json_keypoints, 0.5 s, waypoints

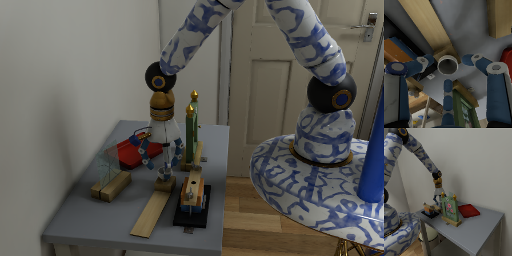R 434 175 73, 1 0 -100, 64 -77 1, 56, tips 0 -36 147, 31 18 147, -31 18 147. Base. Camera 29 888 608, 37 -81 -46, -91 -41 0
{"arm": {"points": [433.2, 174.9, 192.8, 409.9, 203.7, 72.6, 458.5, 145.7, 73.0], "thumb": [0.0, -35.8, 146.8], "index": [31.0, 17.9, 146.7], "middle": [-31.0, 18.1, 146.7]}, "base": [0.0, 0.0, 0.000]}

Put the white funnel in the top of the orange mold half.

{"arm": {"points": [432.7, 174.7, 176.4, 409.7, 203.2, 56.2, 457.7, 146.0, 56.7], "thumb": [0.0, -34.4, 146.8], "index": [29.5, 16.8, 146.7], "middle": [-29.7, 17.2, 146.8]}, "base": [0.0, 0.1, 0.000]}
